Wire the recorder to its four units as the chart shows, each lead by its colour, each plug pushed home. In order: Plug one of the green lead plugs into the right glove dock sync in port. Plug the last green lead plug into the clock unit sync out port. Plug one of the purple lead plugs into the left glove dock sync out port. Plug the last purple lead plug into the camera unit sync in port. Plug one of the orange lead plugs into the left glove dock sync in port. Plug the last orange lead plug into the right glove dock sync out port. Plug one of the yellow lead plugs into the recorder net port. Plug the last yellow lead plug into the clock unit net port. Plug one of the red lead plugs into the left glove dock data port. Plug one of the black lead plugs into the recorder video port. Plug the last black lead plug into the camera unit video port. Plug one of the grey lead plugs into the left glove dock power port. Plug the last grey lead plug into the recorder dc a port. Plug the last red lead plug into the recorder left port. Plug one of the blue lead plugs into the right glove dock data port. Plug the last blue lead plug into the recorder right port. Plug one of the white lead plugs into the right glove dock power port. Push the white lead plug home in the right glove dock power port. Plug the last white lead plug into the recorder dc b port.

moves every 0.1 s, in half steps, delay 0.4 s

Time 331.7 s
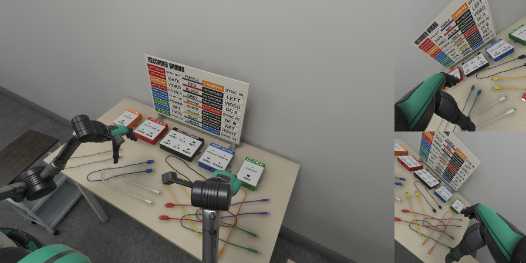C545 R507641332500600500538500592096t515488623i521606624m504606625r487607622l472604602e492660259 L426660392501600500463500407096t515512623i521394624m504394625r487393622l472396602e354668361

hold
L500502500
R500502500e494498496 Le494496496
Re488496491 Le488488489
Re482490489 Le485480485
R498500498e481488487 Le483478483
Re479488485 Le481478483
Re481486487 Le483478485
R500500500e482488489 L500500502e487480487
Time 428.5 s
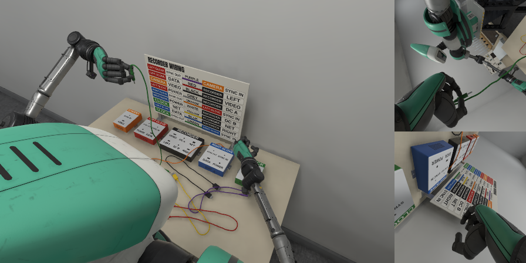C545 R551679418560517578421500561011t518529606i518566608m506544574r490540566l479539560e552661283 L445594410598520501499500600000t519465606i519446608m506455562r490457556l478458551e359619374

L595596526498488502500t501493497i501507496e571590513
L599588526498482502500t501492496i501508495e560568507
L601584524500478502500t501491495e546546502
L601584524500474502500t501490495i502510494e538538500
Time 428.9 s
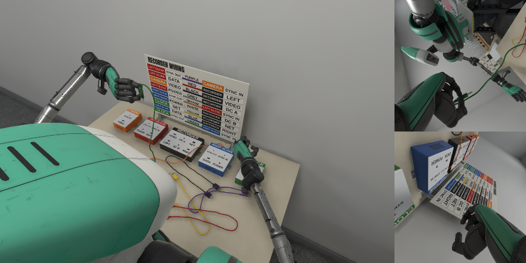C545 R551679418560517578421500561011t518529606i518566608m506544574r490540566l479539560e552661283 L451613412598521501499500600000t519465606i519446608m506455562r490457556l478458551e362630374

L599588524500472502500t501489494i502511493e536536496
L597592524500468502500
L593596524500464504500
L589600522500460504500
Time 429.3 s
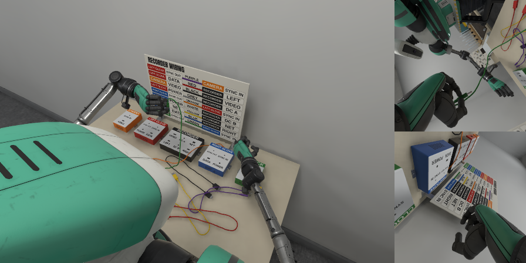C545 R551679418560517578421500561011t518529606i518566608m506544574r490540566l479539560e552661283 L471632417597522511488500599000t519465606i519446608m506455562r490457556l478458551e375645376

L587602522498456504500
L589600522498452504500e537536484
R504504498 L591600524498450504500e545530488
R518526491506500496500 L593600526498446504500
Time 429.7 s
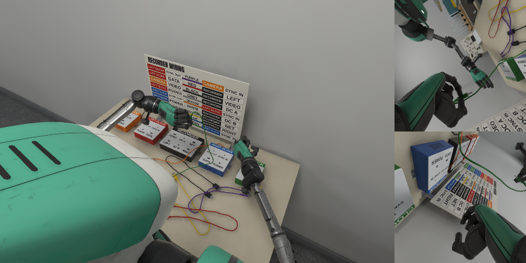C545 R551679418560517578421500561011t518529606i518566608m506544574r490540566l479539560e552661283 L491651423592523531468500595000t519465606i521446608m506455562r490457556l478458551e383653374

R535548481510500492500 L593596526498444504500
R537556478510500492500 L583580524498450504500
R531546481510500492500 L573564519498456502500e585524478
R519530489 L549542514498470500500e574530465
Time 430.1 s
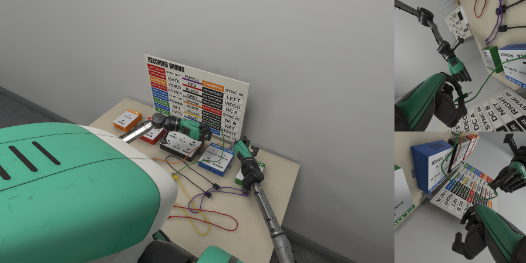C545 R551680418560517578421500561011t518529606i518566608m506544574r490540566l479539560e551663282 L511675429574527561436500577000t519465606i521446608m506455562r490457556l478458551e395663370

R508516494 L522522505500484500500e541522472
Le510508490
Lt501491495i499510493
R498498500 L498500500t501495498i499506496
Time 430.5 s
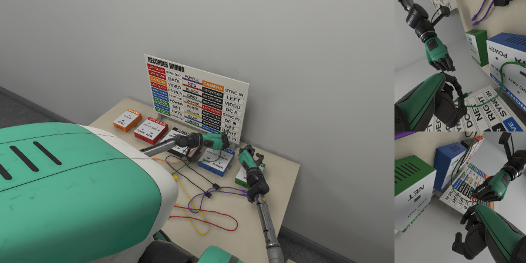C545 R558690414561508579421500561011t518529606i518566608m506544574r490540566l479539560e542671278 L526690434551529581415500553000t519465606i521446608m506455562r490457556l478458551e411667366

L500510498500500498500
L502524496500500494500
L502536494502500492500i499505497
L506536492504498492500
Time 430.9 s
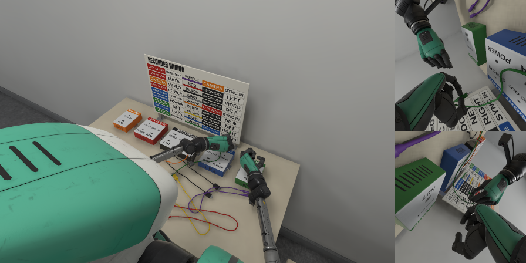C545 R558691414561508579421500561011t518529606i518566608m506544574r490540566l479539560e542671278 L527692434547529583413500549000t519465606i522446608m506455562r490457556l478458551e412668365

L500540498502496492500
L496546502500498494500t501493497
L490546508500498494500t501492496i501506496
L498534500498500496500t501491495i501507495
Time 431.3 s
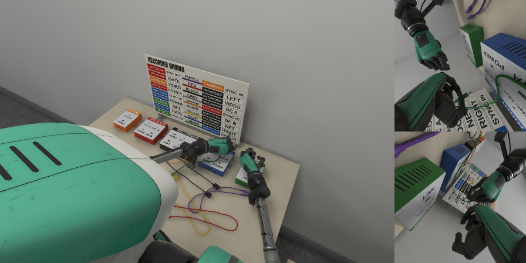C545 R558691413561508579421500561011t518529606i518566608m506544574r490540566l479539560e542671278 L528696433548527583413503549000t519465607i519446608m506455562r490457556l478458551e411667367

L500520498i502508495
L502508498t501492496i502507496
Lt500495498i501505497
hold
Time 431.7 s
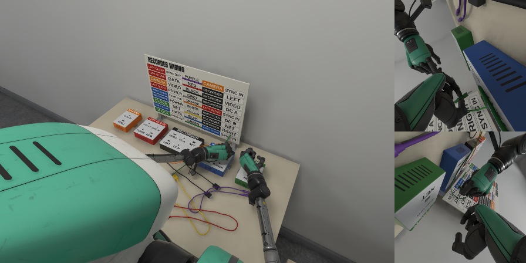C545 R558691414561508579421500561011t518529606i518566608m506544574r490540566l479539560e542671278 L527706434548523585412507548000t519465607i519446608m506455562r490457556l478458551e413658375

hold
hold
L496502494506502502500
L495502488510504506500
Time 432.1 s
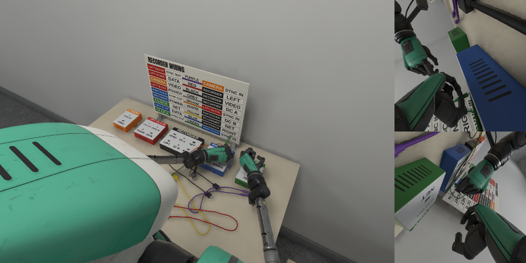C545 R558691413561508579421500561011t518529606i518566608m506544574r490540566l479539560e542671278 L527707433548524585412507548000t519465606i520446609m506455562r490457556l478458551e414657375

L494504490508502506500
L498504496
L500506498
L500508498
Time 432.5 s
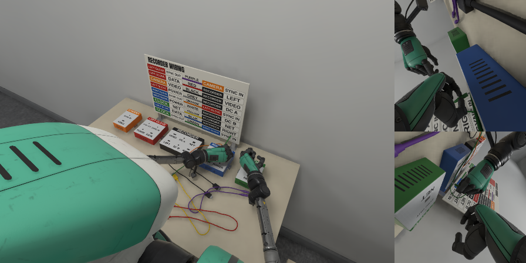C545 R558691414561508579421500561011t518529606i518566608m506544574r490540566l479539560e542671278 L527707433548523585413506548000t519465606i519446608m506455562r490457556l478458551e414658375

L500508500
L500506500t501494497i501506496
Lt502493496i502508495
Lt502492496
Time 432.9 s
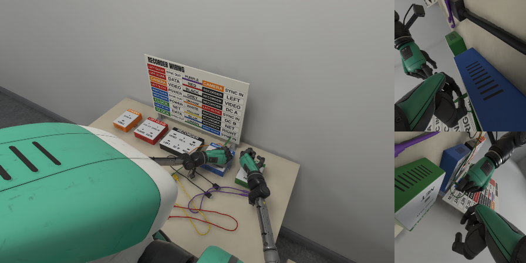C545 R558691414561508579421500561011t518529606i518566608m506544574r490540566l479539560e542671278 L527708432548521585413502549000t519465607i519446608m506455562r490457556l478458551e413659374

Lt502490495i502510494
L500492500t501491496i501509494
L498484500t501490495i501510493
L500478500t501491496i501509494
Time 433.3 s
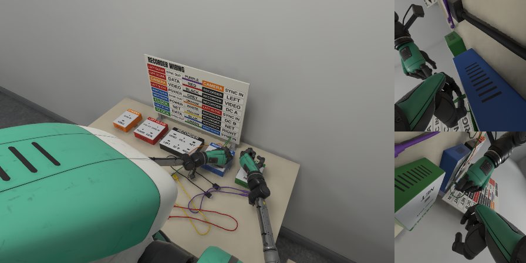C545 R558691413561508579421500561011t518529606i518566608m506544574r490540566l479539560e542671278 L527709432548521585413502549000t518465606i519446608m506455562r490457556l478458551e414659374

L500480498t501495498i501506496
L500482498
L500484500
L500490500
